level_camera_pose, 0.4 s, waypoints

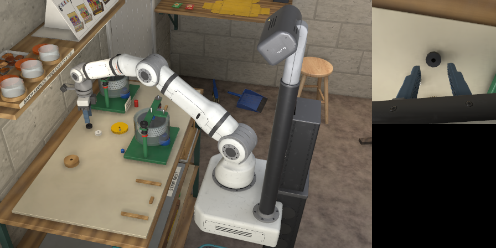R -418 1094 1510, 0 100 0, -1 0 100, 42. Base. Camera 1166, 1 60 80, 100 -1 0
R395774627500600500499500600042 B500500500

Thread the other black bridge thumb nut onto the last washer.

R395785627500600501499499600042
